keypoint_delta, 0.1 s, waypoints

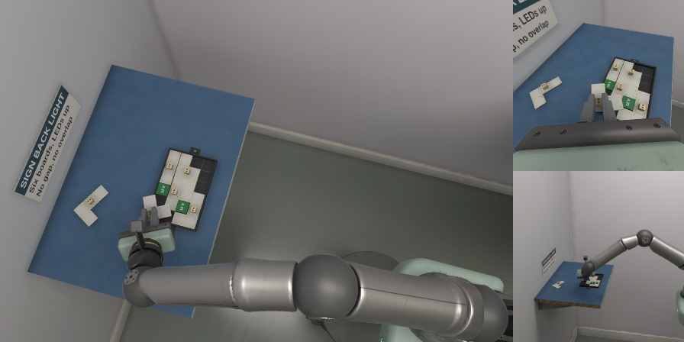R -254 959 173, -16 64 75, 98 0 22, 12. Base. Camera 1983, 0 96 28, 100 0 0

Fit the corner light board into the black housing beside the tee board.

R492500501526500507504500498 B501500500
